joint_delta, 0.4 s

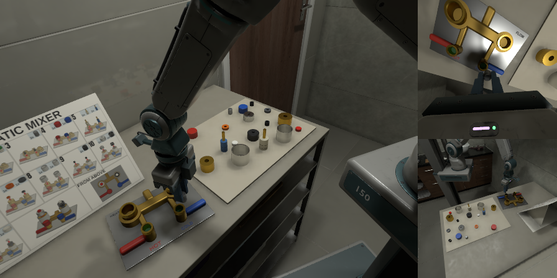R joints 19 47 -14 101 19 35 -3, 518 -256 101, 1 0 -100, -66 -75 0, 16. Torso joints 605. Base. Camera 542 142 571, -21 -76 -62, -94 32 -8

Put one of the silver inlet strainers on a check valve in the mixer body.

R440567476341508596571484 B500500500
